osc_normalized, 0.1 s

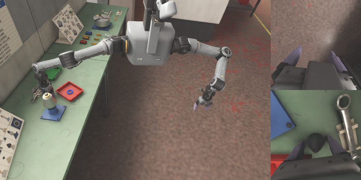R 136 -778 918, 0 0 -100, -46 -89 0, 77. L 298 444 917, 0 0 -100, 0 -100 0, 94. Base. Camera 1147 -259 2043, -68 12 -72, 9 99 8

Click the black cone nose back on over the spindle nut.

[0.000, 0.000, 0.000, 0.000, 0.000, 0.000, 0.19, 0.000, 0.000, 0.000, 0.000, 0.000, 0.000, -1.00, 0.000, 0.000, 0.000]
